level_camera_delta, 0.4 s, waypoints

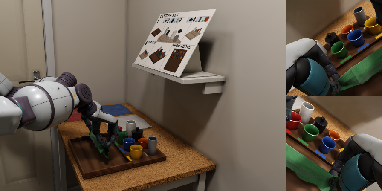R -146 461 939, 1 100 0, 85 -1 53, 0, tips 21 49 151, 28 68 154, 5 66 153. L -232 462 1102, 1 100 0, -93 1 -38, 0, tips 22 -50 151, 29 -68 154, 5 -67 153. Base. Camera 570, 1 26 97, 100 -4 0

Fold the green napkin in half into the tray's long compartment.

R510502505t504524490i500481492m501493496 L509502506t503476490i500518492m501508496 B500500500
